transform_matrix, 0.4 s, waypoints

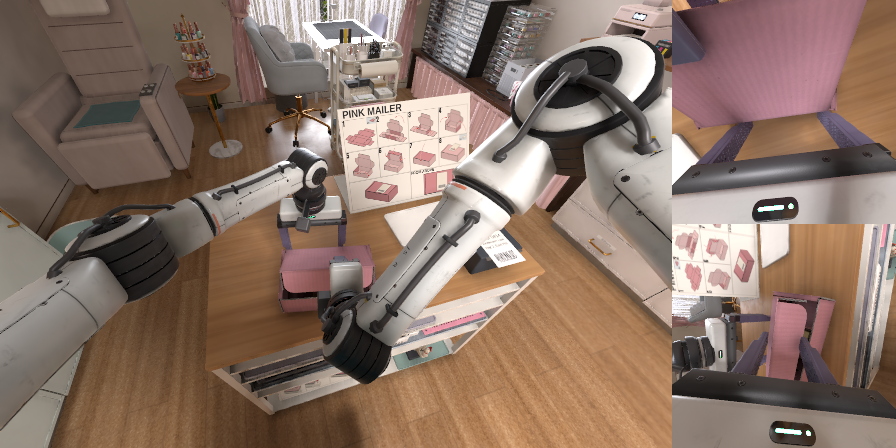R 438 -28 818, 74 2 -67, -67 -1 -74, 58. L 566 28 743, 2 0 -100, -2 100 0, 120. Base. Head -3 48. Camera 149 -4 1302, 67 -4 -74, -5 -100 0
right matrix: 0.018 -0.670 0.742 0.438 -1.000 -0.010 0.016 -0.028 -0.004 -0.742 -0.670 0.818; gripper: 0.058
left matrix: -0.999 -0.021 0.024 0.566 -0.021 1.000 -0.001 0.028 -0.024 -0.002 -1.000 0.743; gripper: 0.120
base: 0.000 0.000 0.000
head: -0.053 0.838

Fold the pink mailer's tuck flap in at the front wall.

right matrix: 0.019 -0.816 0.578 0.447 -1.000 -0.016 0.010 -0.030 0.002 -0.578 -0.816 0.808
left matrix: -1.000 -0.017 0.023 0.565 -0.017 1.000 -0.002 0.027 -0.023 -0.002 -1.000 0.742
